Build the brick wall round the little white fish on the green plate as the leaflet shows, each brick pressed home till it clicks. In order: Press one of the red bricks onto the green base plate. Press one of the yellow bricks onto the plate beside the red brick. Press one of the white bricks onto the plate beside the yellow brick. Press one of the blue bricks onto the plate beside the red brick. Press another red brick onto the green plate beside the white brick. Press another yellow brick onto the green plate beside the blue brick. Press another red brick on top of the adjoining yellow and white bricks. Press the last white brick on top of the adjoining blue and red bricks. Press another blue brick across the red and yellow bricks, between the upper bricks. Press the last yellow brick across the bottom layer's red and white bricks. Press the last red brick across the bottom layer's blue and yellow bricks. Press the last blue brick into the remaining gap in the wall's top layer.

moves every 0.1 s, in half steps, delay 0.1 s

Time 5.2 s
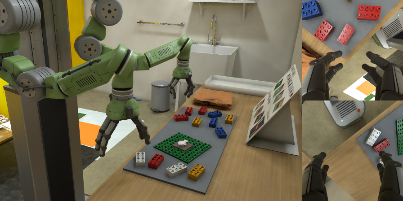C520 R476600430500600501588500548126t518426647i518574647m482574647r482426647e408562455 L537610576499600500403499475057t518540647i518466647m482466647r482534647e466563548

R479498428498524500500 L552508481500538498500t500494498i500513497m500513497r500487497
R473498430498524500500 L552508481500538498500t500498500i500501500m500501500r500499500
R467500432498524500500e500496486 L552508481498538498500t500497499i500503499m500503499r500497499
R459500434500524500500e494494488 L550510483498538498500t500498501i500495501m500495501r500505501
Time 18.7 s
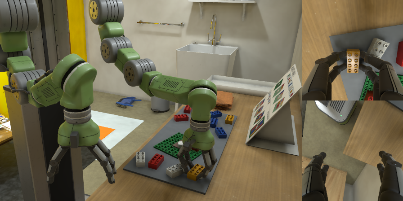C520 R455600393500600500600500502126t518426647i518574647m482574647r482426647e406561447 L534625434500600500418501558030t518524646i518478647m482478647r482523647e486561495

L500474504t500475489i500535483m500534483r500467484
L498456514500502500500t500473487i500537480m500536481r500464481
L494450530500506500500t500474488
L493458556500508500500r500465482
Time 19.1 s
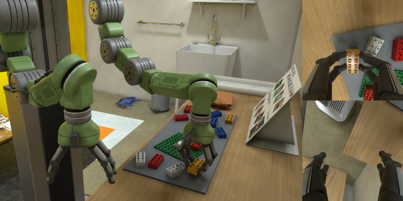C520 R455600393500600500600500502126t518426647i518574647m482574647r482426647e406561447 L534619436500600499419501558025t519521646i518480646m482480646r482521645e486560496

L491474582502508500500
L489488596502508500500
R498498502500500500500 L489496594502510502500
L491504582502508502500
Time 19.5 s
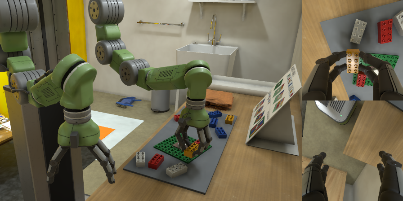C520 R455600393500600500600500502126t518426647i518574647m482574647r482426647e406561447 L532614452501600499423501563025t519521646i518480646m482480646r482521645e481563507

L493510566502506502500
R500500502 L494514542502504500500
L496512522502504500500
L498508510
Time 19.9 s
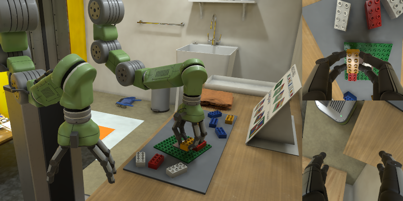C520 R455600393500600500600500502126t518426647i518574647m482574647r482426647e406561447 L531616463501600499425501567025t519521646i518480646m482480646r482521645e476567516

hold
Le502482498
Le502480498
hold
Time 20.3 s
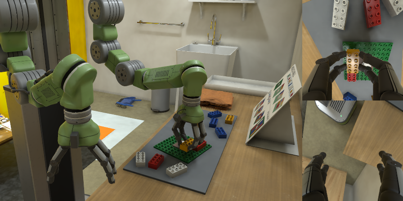C520 R455600393500600500600500502126t518426647i518574647m482574647r482426647e406561447 L531617464500600500426500567025t519521646i518480646m482480646r482521645e476567516

hold
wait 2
L500502500498500502500
L500506500
L500512500498500502500
